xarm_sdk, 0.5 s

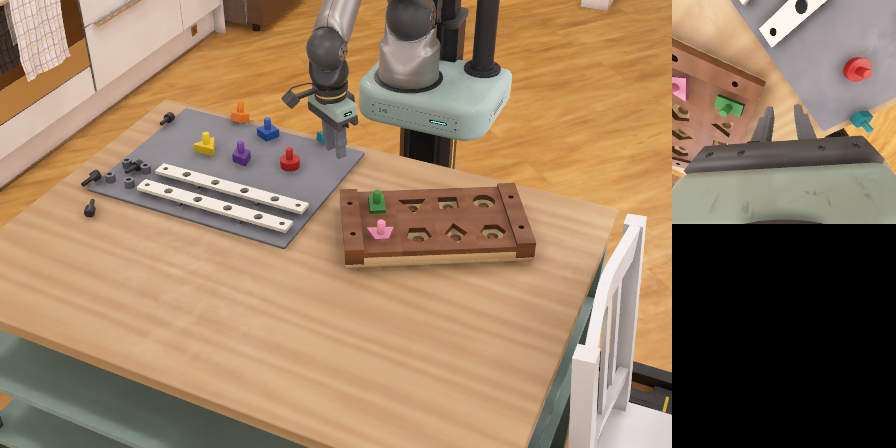R 474 13 121, -5 4 -100, -52 -86 -1, 28. Camera 1871 694 1098, -72 -35 -60, -43 90 -1
arm.set_servo_cartesian([474.2, 13.3, 121.3, -179.5, 3.9, -31.0])
arm.set_gripper_position(219)

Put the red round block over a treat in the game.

arm.set_servo_cartesian([433.3, -91.8, 101.2, -179.9, 0.9, -30.4])
